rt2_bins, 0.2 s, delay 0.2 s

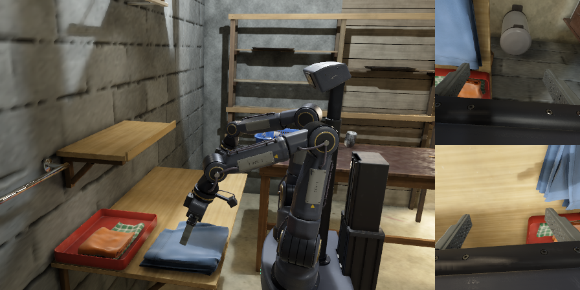R 404 -252 231, 34 1 -94, -1 100 0, 110. L 398 256 231, 34 1 -94, -1 100 0, 110. Base. Camera 155 1168 770, 17 -95 -27, -98 -18 2

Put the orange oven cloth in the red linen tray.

1 128 128 128 128 128 128 0 128 128 128 128 128 128 0 128 128 128
